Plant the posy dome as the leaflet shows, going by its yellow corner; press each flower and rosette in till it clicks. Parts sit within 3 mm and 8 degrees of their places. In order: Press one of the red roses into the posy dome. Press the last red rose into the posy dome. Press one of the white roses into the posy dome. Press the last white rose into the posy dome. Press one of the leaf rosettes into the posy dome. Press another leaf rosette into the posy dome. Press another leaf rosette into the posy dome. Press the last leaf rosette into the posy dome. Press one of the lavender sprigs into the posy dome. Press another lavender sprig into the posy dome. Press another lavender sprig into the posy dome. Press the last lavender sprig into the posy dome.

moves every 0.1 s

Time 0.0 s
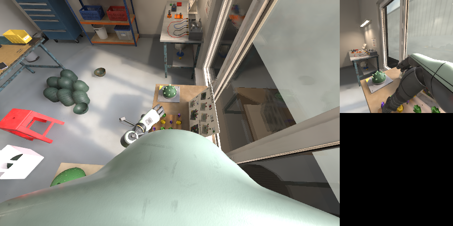C560 R466665348490573567584470546115t519487648i527625649m505626650r484626645e509663239

hold
R503499499499500500500
R507498498496500499500
R512497496493501498500
R516496495490501497500
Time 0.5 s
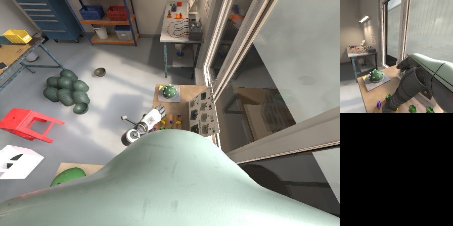C560 R470665347492579561583472547115t519487648i527625649m505626650r484626645e508663239

R520495495488501496500
R523494495486502495500
R523494494485502495500
R520495494486501495500
R516496496489501496500
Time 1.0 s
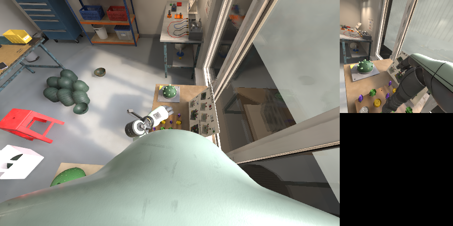C560 R482662343500592539582478552115t519487648i527625649m505626650r484626645e503663242

R512497497493501497500
R508497498496501498500
hold
hold
hold
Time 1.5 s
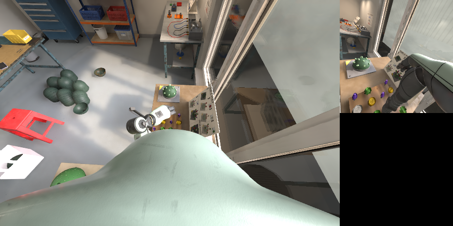C560 R485662342502594534582479553115t519487648i527625649m505626650r484626645e501663244

hold
B499500505
B496500513
B494500523
R499500498 B492500531
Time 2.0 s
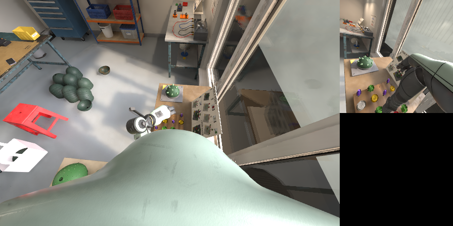C560 R485662342502594534582479553115t519487648i527625649m505626650r484626645e501663244

B490500538
B488500545
R500500500 B486499551
B485499557
B484499559
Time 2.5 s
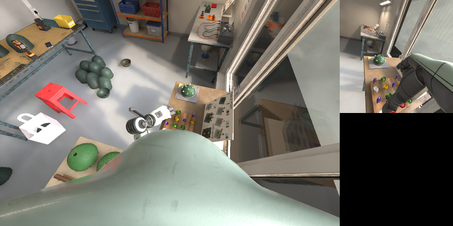C560 R484662342502594534582479553115t519487648i527625649m505626650r484626645e502663245

B483499562
B483499563
R500499500 B483499564
B483499563
R500500500 B484499561
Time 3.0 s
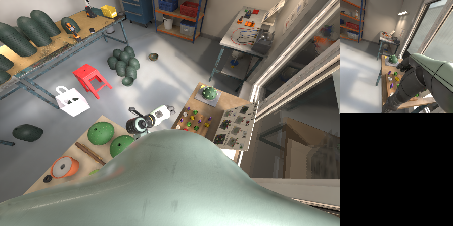C560 R484662342502594534582479553115t519487648i527625649m505626650r484626645e502663245

B485499557
B486499553
B487499547
B488499541
B491500533
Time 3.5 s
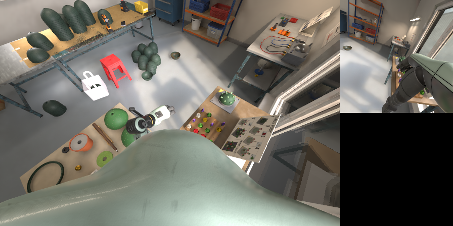C560 R484662342502594534582479553115t519487648i527625649m505626650r484626645e501663245

B493500525
R501500501 B495500517
R502500501 B498500509
B500500503
B500500503
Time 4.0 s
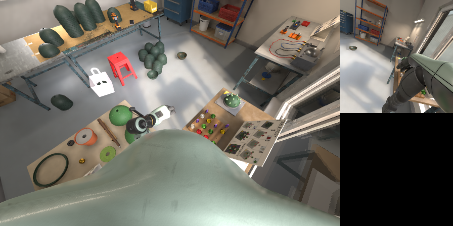C560 R485662342502594534582479553115t519487648i527625649m505626650r484626645e501663244

B500500506
B500500510
B500500514
B500500517
B500500520
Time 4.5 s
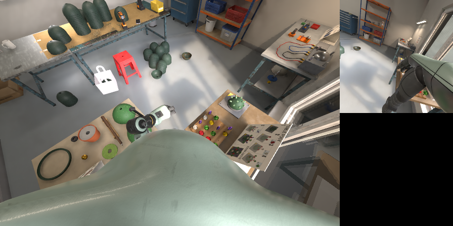C560 R485662342502594534582479553115t519487648i527625649m505626650r484626645e501663244

R499500500 B500500523
B500500526
B500500528
B500500531
B500500535
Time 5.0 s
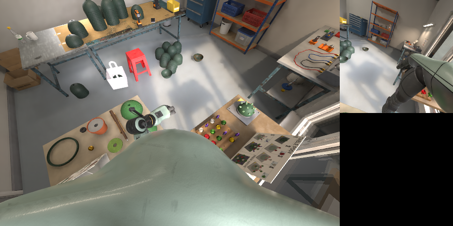C560 R484662342502594534582479553115t519487648i527625649m505626650r484626645e501663244

B500500538
B500500540
B500500543
B500500545
B500500548
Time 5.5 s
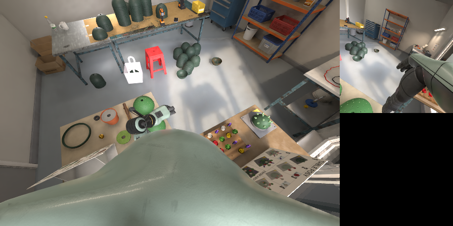C560 R484662342502594534582479553115t519487648i527625649m505626650r484626645e501663244

B500500550
B500500552
B500500555
B500500557
R499500500 B500500558
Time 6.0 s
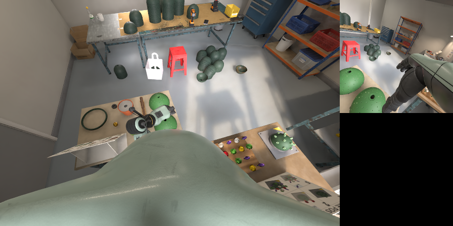C560 R484662342502594534582479553115t519487648i527625649m505626650r484626645e501663244

B500500560
B500500562
B500500564
B500500565
B500500566
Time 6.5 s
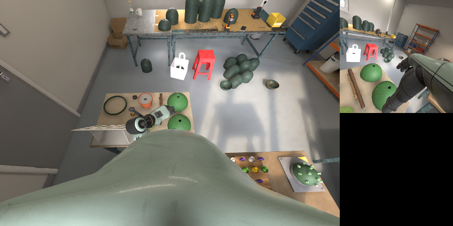C560 R484662342502594534582479553115t519487648i527625649m505626650r484626645e501663244

B500500567
B500500568
B500500569
B500500569
B500500570
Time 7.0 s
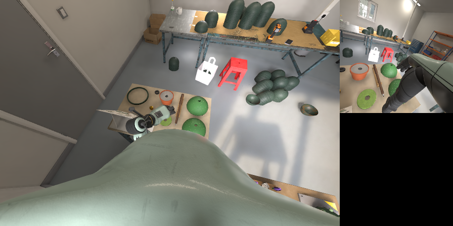C560 R484662342502594534582479553115t519487648i527625649m505626650r484626645e501663244

B500500571
B500500571
B500500571
B500500571
B500500571
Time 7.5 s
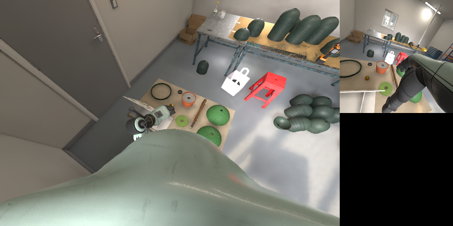C560 R484662342502594534582479553115t519487648i527625649m505626650r484626645e501663244

B500500570
B500500569
B500500569
B500500569
B500500567
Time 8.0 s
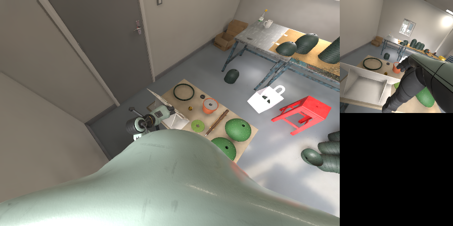C560 R484662342502594534582479553115t519487648i527625649m505626650r484626645e501663244

B500500566
B500500565
B500500563
B500500561
B500500560
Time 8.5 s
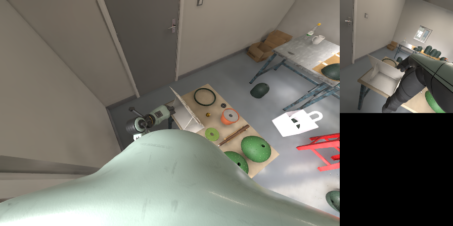C560 R484662342502594534582479553115t519487648i527625649m505626650r484626645e501663244

B500500559
B500500556
B500500554
B500500552
B500500550
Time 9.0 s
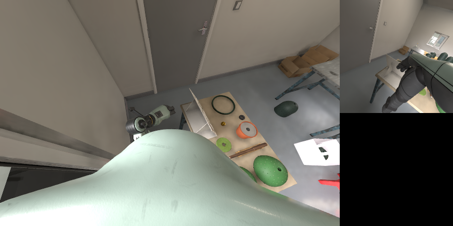C560 R484662342502594534582479553115t519487648i527625649m505626650r484626645e501663244

B500500547
R501500500 B500500545
B500500543
B500500540
B500500537
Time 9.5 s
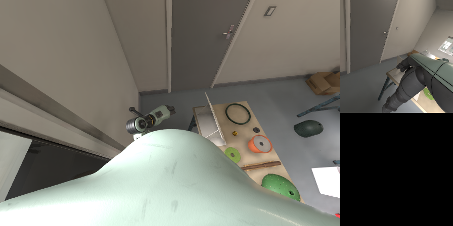C560 R484662342502594534582479553115t519487648i527625649m505626650r484626645e501663244

B500500534
B500500531
B500500528
B500500525
B500500522
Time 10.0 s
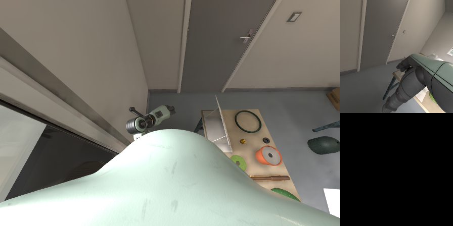C560 R484662342502594534582479553115t519487648i527625649m505626650r484626645e501663244

B500500519
B500500516
R501500500 B500500513
B500500509
B500500506
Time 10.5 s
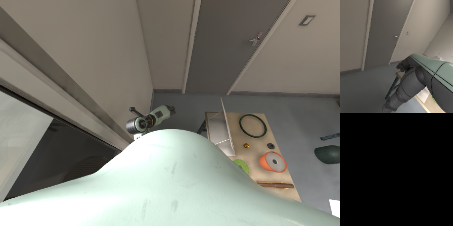C560 R485662342502594534582479553115t519487648i527625649m505626650r484626645e501663244

hold
hold
hold
hold
B503500500
B508500500
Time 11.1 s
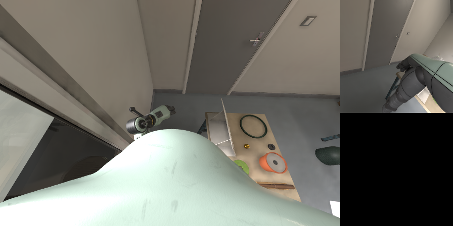C560 R485661342502594534582479553115t519487648i527625649m505626650r484626645e501663245

B514500500
B519500500
B523500500
B528500500
B533500500
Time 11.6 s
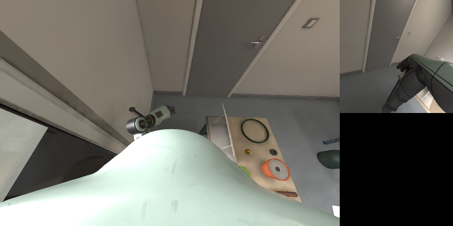C560 R485661342502594534582479553115t519487648i527625649m505626650r484626645e501663243

B537500499
B541500499
B545500500
B548500500
B552500500
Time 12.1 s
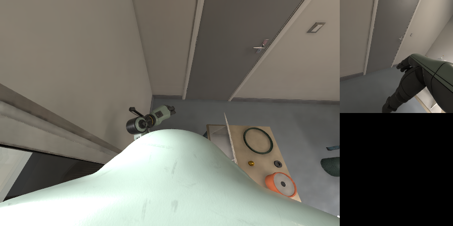C560 R485662342502594534582479553115t519487648i527625649m505626650r484626645e501663241

B555500499
B557500499
B559500499
B561500500
B562500500
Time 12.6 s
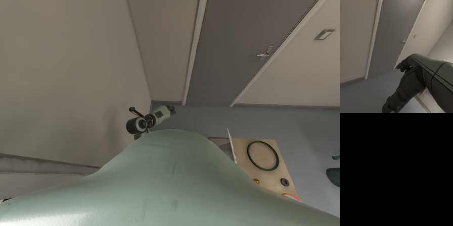C560 R485662342502594534582479553115t519487648i527625649m505626650r484626645e501663241

B563500499
B565500499
B565500500
B565500500
B563500499
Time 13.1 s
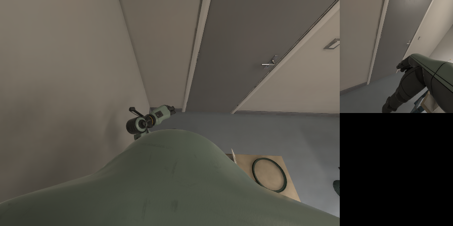C560 R485662342502594534582479553115t519487648i527625649m505626650r484626645e501663240

B562500499
B561500499
B560500499
B558500500
B555500500
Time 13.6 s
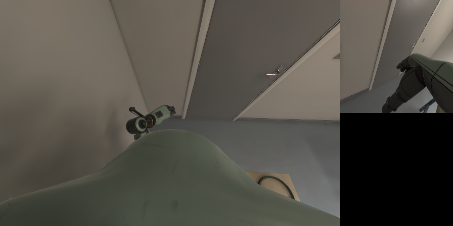C561 R485662342502594534582479553115t519487648i527625649m505626650r484626645e501663241

B552500500
B549500499
B545500499
B541500500
B537500500
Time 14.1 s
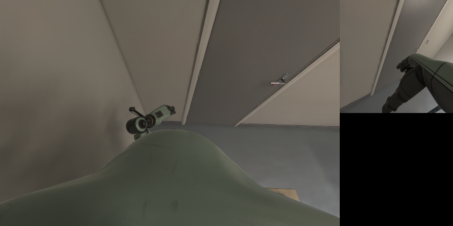C561 R485662342502594534582479553115t519487648i527625649m505626650r484626645e501663242

B533500500
B529500500
B524500500
B519500500
B514500500
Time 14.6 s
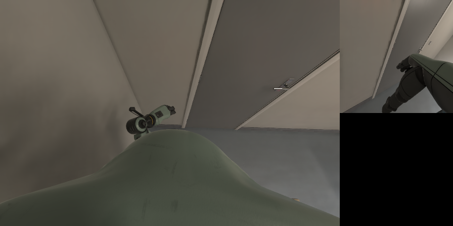C561 R485662342502594534582479553115t519487648i527625649m505626650r484626645e501663243

B509500500
B504500499
B502500498
B504500494
B507500489
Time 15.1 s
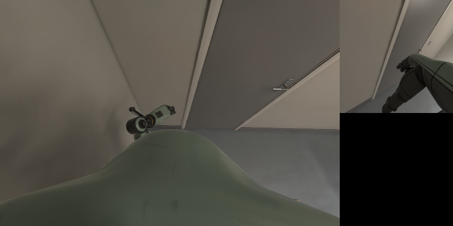C560 R485661342502594534582479553115t519487648i527625649m505626650r484626645e501663244

B510500484
B514500479
B517499475
B520499470
R501500500 B523499467
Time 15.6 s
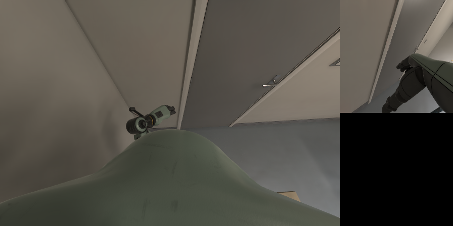C560 R485662342502594534582479553115t519487648i527625649m505626650r484626645e501663243

B526499463
B529499458
B532499454
R501500501 B534498450
B536498447
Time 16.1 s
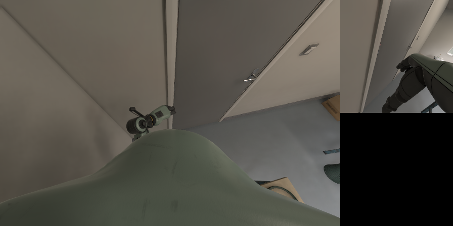C560 R485662342502594534582479553115t519487648i527625649m505626650r484626645e501663242

B537498446
B539498443
B541498440
B543497437
B544497435
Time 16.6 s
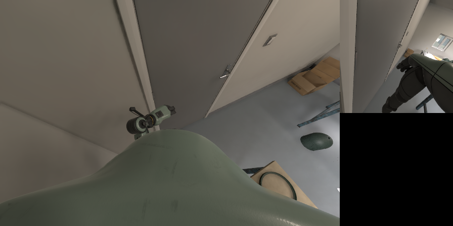C560 R485661342502594534582479553115t519487648i527625649m505626650r484626645e501663242

B545497435
B546497434
B547497433
B547497432
B547497431
